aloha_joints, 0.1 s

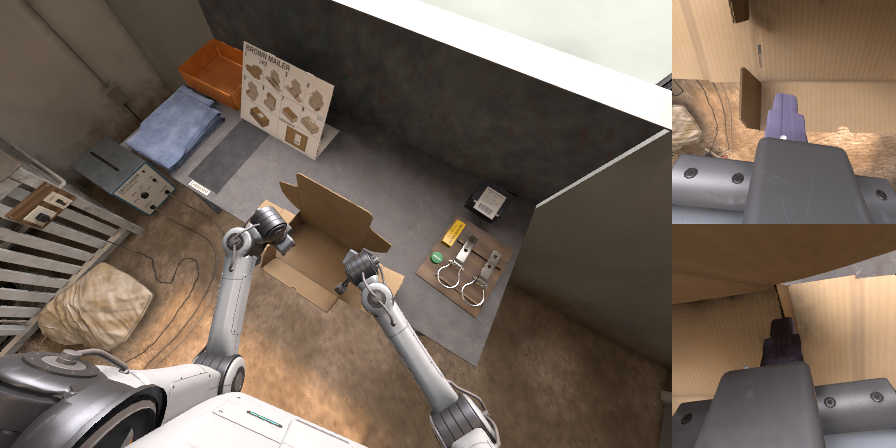R joints 10 8 -52 88 4 -74 60, 423 11 897, 34 4 -94, -18 -98 -11, 0. L joints -7 -7 15 106 -46 -99 7, 374 257 936, 1 3 -100, -41 -91 -4, 0. Torso joints 622. Base. Camera 213 19 1730, 34 12 -93, 34 -94 0
[-0.117, -0.120, 0.257, 1.844, -0.810, -1.728, 0.114, 0.00, 0.173, 0.145, -0.912, 1.543, 0.072, -1.290, 1.055, 0.00, 0.622, 0.000, 0.000, 0.000]

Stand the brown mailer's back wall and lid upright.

[-0.151, -0.104, 0.329, 1.866, -0.766, -1.699, 0.147, 0.00, 0.173, 0.145, -0.913, 1.539, 0.072, -1.287, 1.055, 0.00, 0.622, 0.000, 0.000, 0.000]
